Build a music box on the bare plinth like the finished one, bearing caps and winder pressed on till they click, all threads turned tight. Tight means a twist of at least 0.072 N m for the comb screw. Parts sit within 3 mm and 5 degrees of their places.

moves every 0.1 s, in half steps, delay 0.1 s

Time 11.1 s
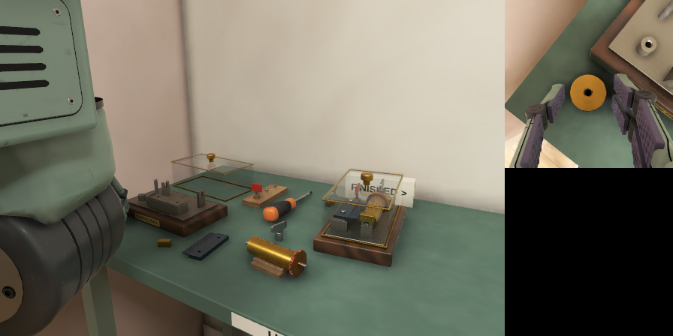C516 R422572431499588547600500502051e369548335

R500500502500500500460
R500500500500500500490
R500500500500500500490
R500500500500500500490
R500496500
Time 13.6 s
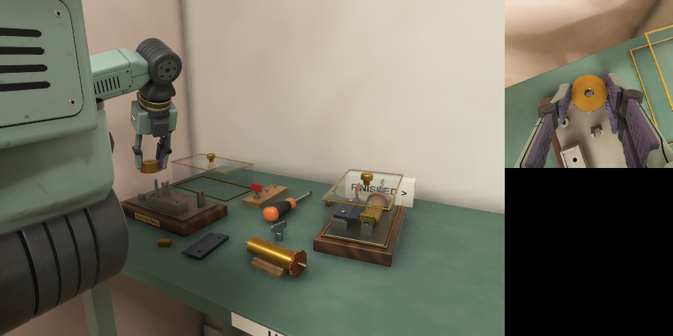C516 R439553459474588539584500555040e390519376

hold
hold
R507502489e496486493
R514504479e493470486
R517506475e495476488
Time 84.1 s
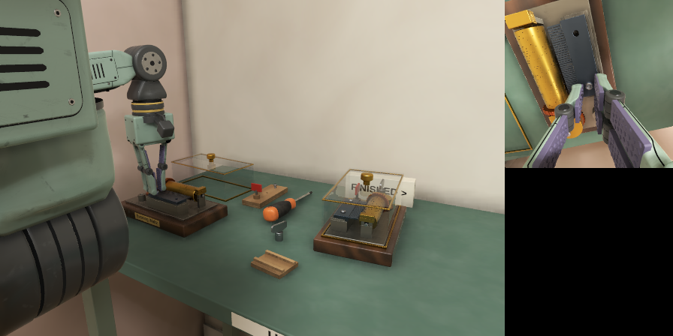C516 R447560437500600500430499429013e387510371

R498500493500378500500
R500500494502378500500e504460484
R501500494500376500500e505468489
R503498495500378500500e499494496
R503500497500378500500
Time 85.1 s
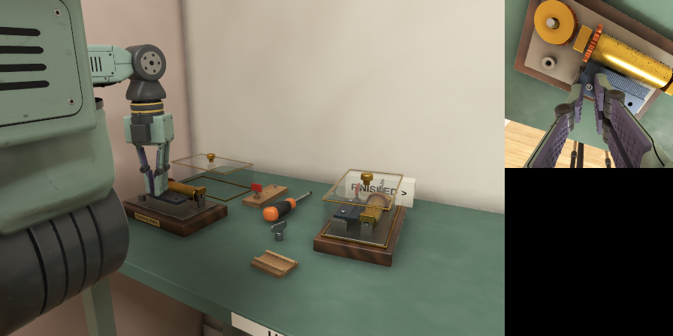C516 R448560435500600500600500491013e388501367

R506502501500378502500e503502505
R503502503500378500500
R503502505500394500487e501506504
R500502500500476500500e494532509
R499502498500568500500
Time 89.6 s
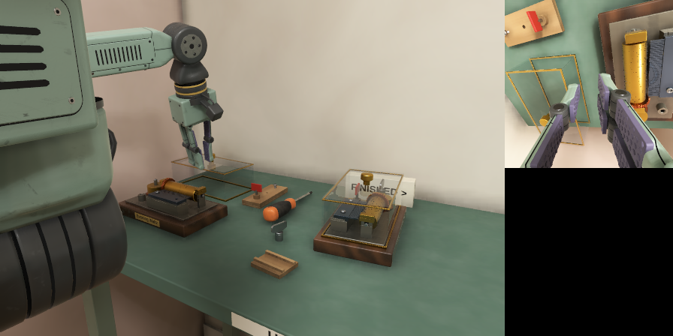C516 R474549452505596529435525428022e401502382

R562506532499436479500
R562508532497436481500
R561510530492436482500
R562512530490434481500
R561516530488436482500
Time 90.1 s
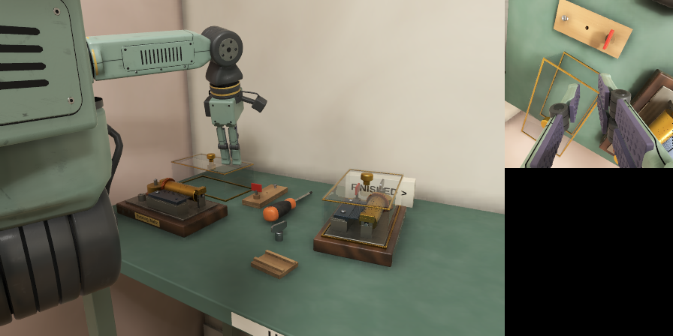C516 R491551461504596527492528404022e417502392

R559518529487436486500
R557522529485436488500
R553528526482438491500
R547534524479438495500
R543540519478440497500
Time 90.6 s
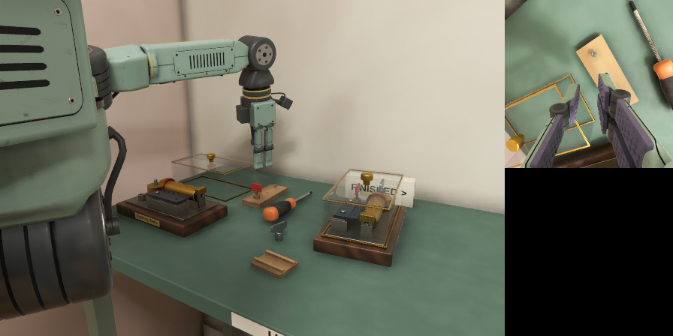C516 R504556468502599516544513411022e434504400

R531542514482448499500
R516534508485462500500
R507522504492474500500
R502512500496488501500
hold
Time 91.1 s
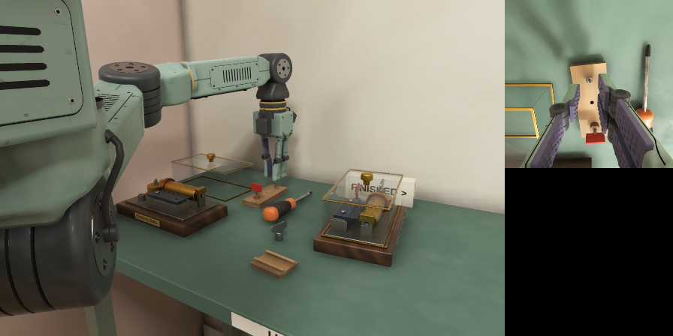C516 R511565471500600500577500437022e451511404

hold
hold
hold
R500510500
R500520500
R498524500
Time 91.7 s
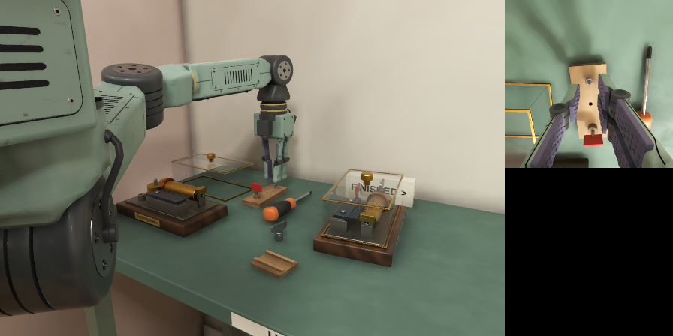C516 R512567471500600500578500437022e451512405

R498522500
R500514500
hold
hold
R500498500500500500478
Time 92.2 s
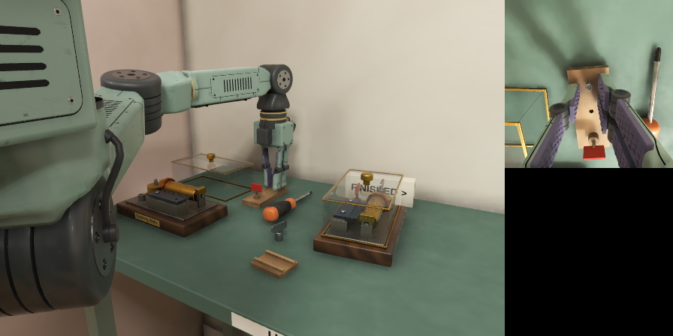C516 R511571471500600500578500437022e450514405

hold
hold
hold
hold
hold
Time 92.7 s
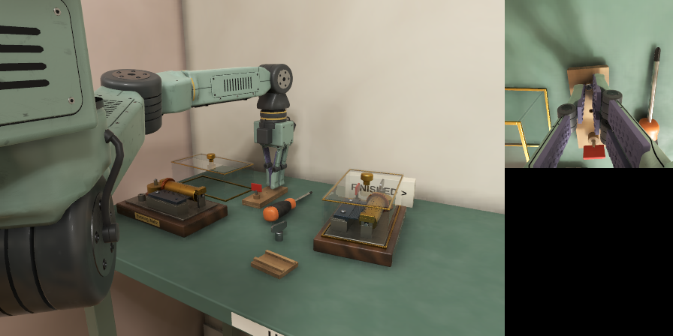C516 R511570471500600500578500437008e450514405

hold
hold
R500498500
R500484500
R500470500
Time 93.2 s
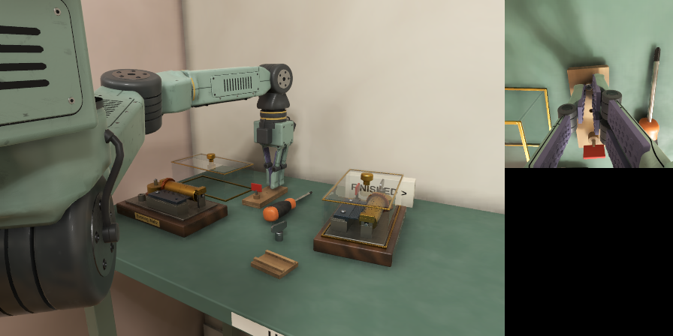C516 R511569471500600500578500437008e450513405

R500474500
hold
R500500500
hold
R500498500500498500500
R498490500504494499500
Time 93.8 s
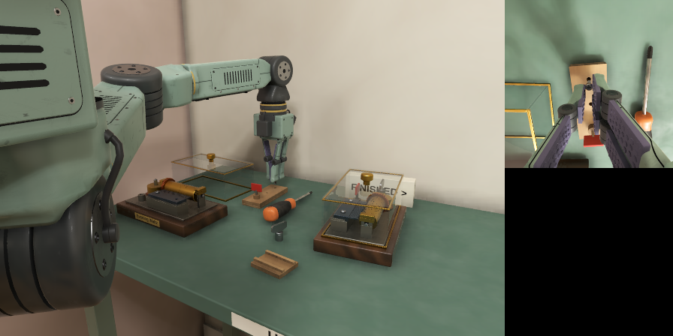C516 R511566471500600500578500438008e451511404

R495478497509486496500
R483460487516470494500
R469450476521456491500
R453450459524446487500
R439458447520442485500e381472455
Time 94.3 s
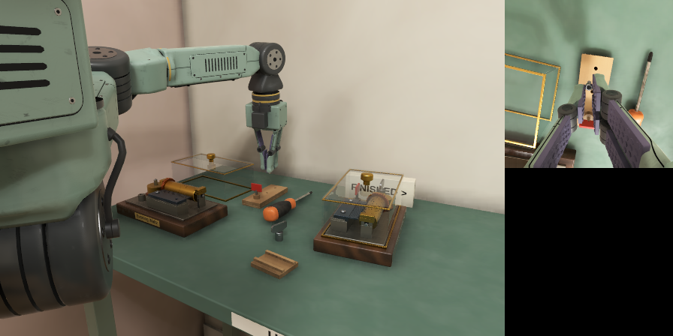C516 R507557467503599514592503460008e439505401

R430470441515440483500e386494454
R429480439507438481500e396510455
R426486436501434482500e405508451
R422490433496434483500e415500445
R422496433489436485500
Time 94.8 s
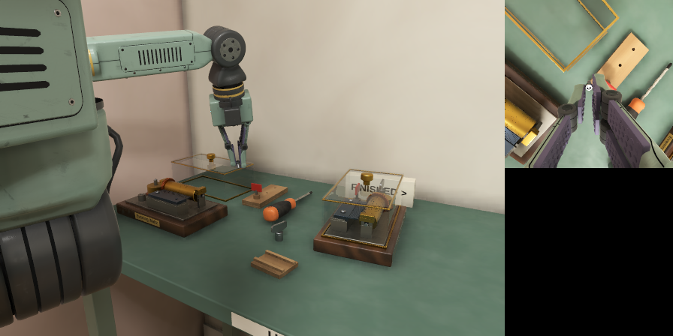C516 R488550450506596527598489516008e410502388

R424500433483436487500
R424506433478436490500
R428510436475438494500
R430516441472442497500
R442518450471450501500
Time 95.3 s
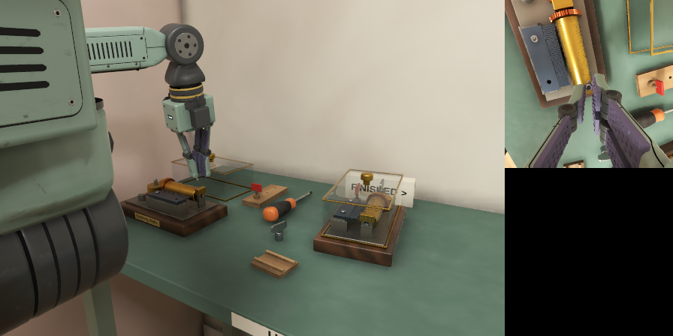C516 R469551433503599515572487568008e394499373

R460520463475462502500
R480518482485476502500
R491512494491488502500
hold
hold
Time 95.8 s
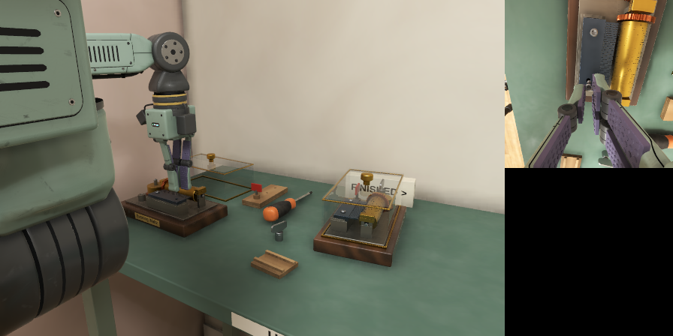C516 R461555426500600500552500585008e391498369

R500506500
R500510500
R500510500
R500508500
R500506500
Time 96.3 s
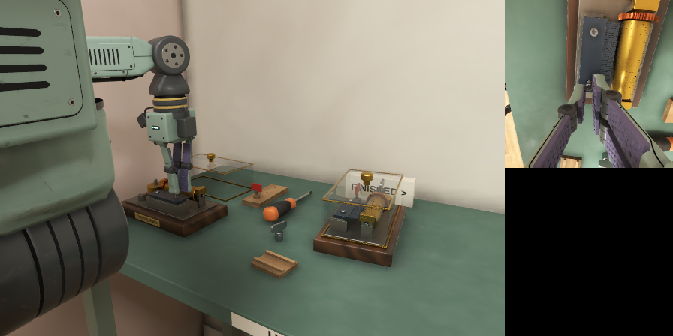C516 R461557426500600500552500585008e391499370

R500504500
R500504500
hold
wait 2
R500502500
R500506500
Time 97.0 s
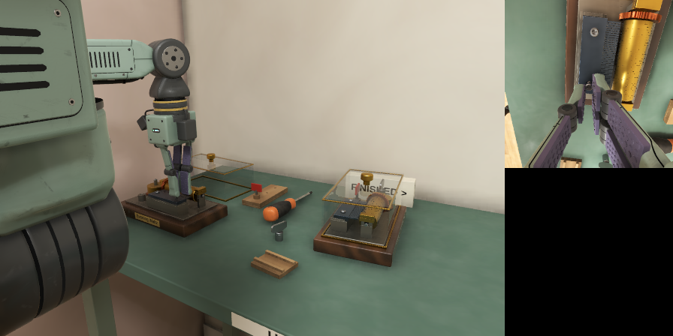C516 R461558426500600500552500585008e390500370

R500510500
R500510500500508500500
R499506498500550500500
R497502497500596500500
R495502497500616500500
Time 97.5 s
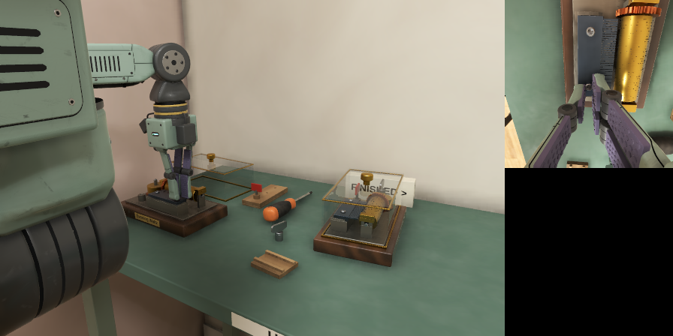C516 R461560426500600500571500570008e389503371

R494502499500622500500e491544510
R494502500500622500500
R494502500500622500500
R493502502500622500500
R495502505500622500500e498506500
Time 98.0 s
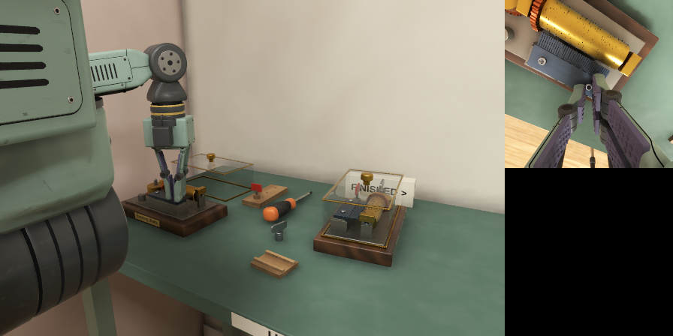C516 R459560426500600500594500467008e388513372

R495502505500624500500
R497502505500620500500e500502500
R498502508500622500500e500492498
R498502508500620500500e503498503
R500502508500622500500e502512507
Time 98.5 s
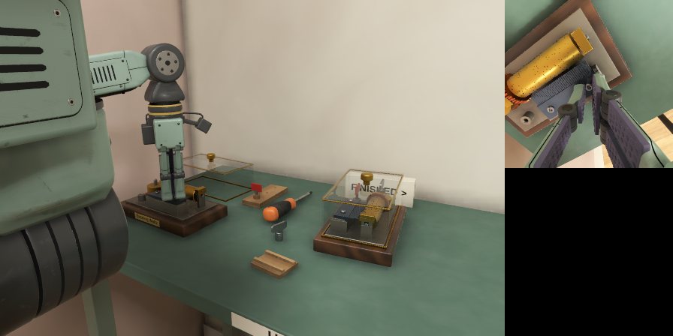C516 R458560427500600500522500402008e388513372

R502502507500620500500e503496503
R502502507500622500500
R505500505500620500500e503504505
R505500503500622500500e505492503
R505500503502620500500
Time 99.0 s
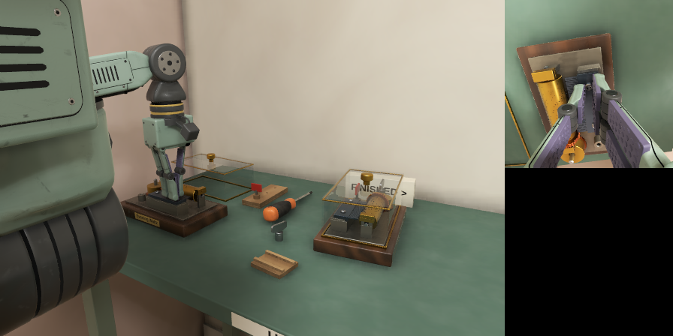C516 R459560428500600500421500438008e389514374

R506500501500622500500
R506500501500606500510e502494500
R502500500500524500505e501464490
R496498499500434500500
R494498499500388500500
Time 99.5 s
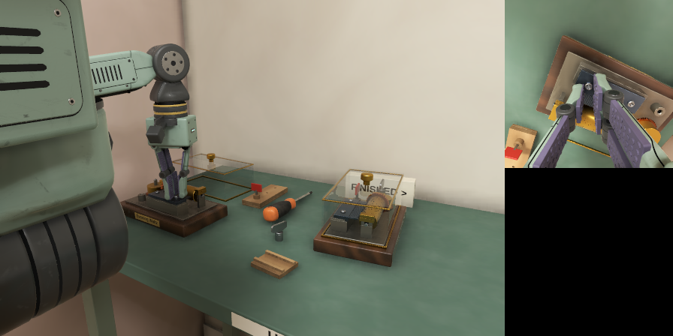C516 R460560429500600500401500516013e389511374

R494498499500378498500
R495496497500378500500e499458479
R495496497500378500500
R497498495500378500500e498488491
R497500495500378500500
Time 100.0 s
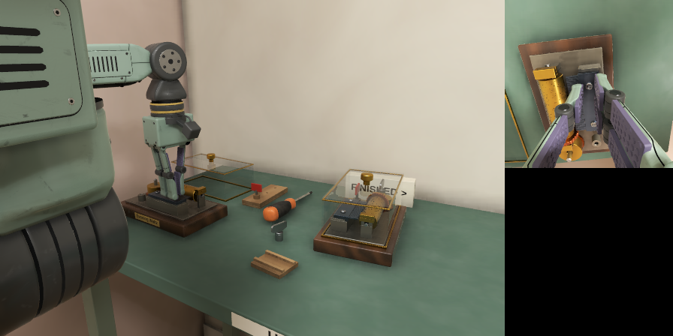C516 R459559428500600500450500414013e390501370

R498502493500380500500e495504497
R500500494502380500500e497502497
R501500494500380500500e499500498
R503500495500378500500e500498498
R503500495500376500500e500502500
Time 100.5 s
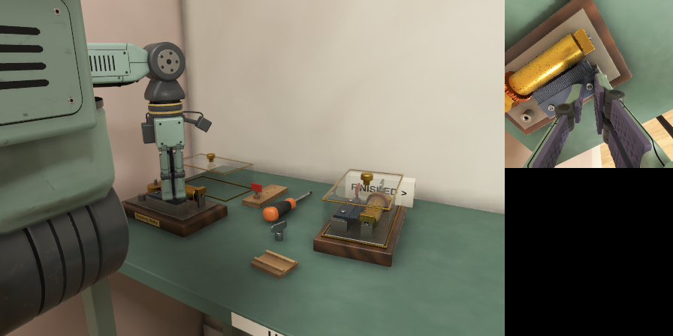C516 R458559426500600500555500416013e389501369

R505500495500378500500e500502502
R507500498500378500500e501504504
R506500500500376500500e503504505
R506502501500378500500e504494501
R506502501500380500500e503502505
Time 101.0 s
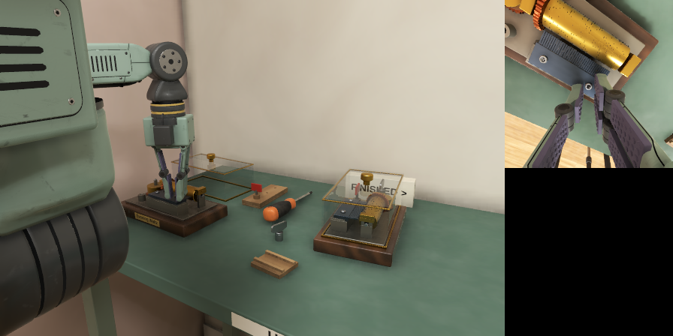C516 R460559426500600500599500513013e390501369

R506504501500378500500
R505504503500392500494e502512509
R500500500500478500500
R497502497500568500500e491542510
R494502499500612500500
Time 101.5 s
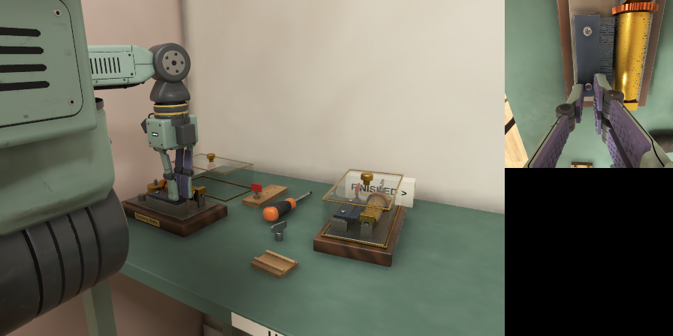C516 R461560426500600500572500570008e389505371

R494502499500622500500
R494500500500622500500
R493500502500622500500
R493500502500624500500e498506500
R495500505500622500500
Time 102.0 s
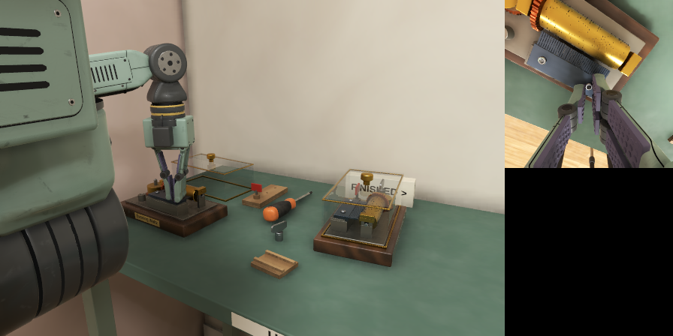C516 R459560425500600500597500477008e388513372

R495500505500622500500e500508502
R496500507500620500500e500494498
R498500508500620500500e502494500
R498500508500624500500e502512507
R500500506500622500500e501500502
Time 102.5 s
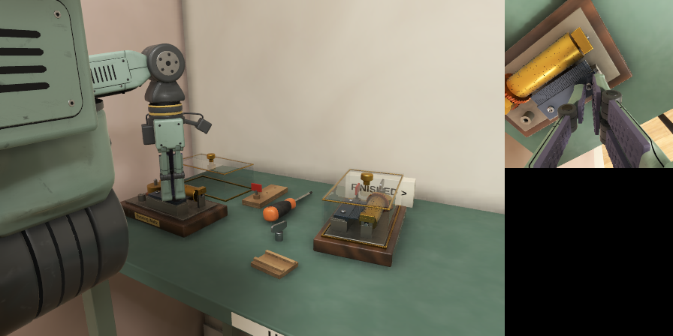C516 R458560427500600500510500401008e388514373

R502500507500620500500e503496503
R504500507500622500500e503504505
R505500505500622498500e505494503
R505500503500622500500
R506500501500622500500e502510507
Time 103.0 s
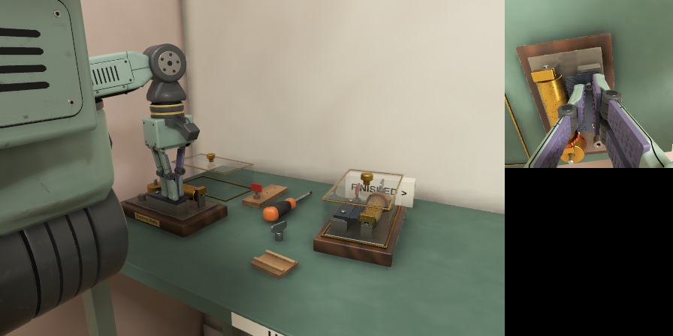C516 R459560428500600500422500438008e389513374

R506500501500620500500e502494500
R506500500500614500500e500490498
R504500499500572500500
hold
R500500500500504500500
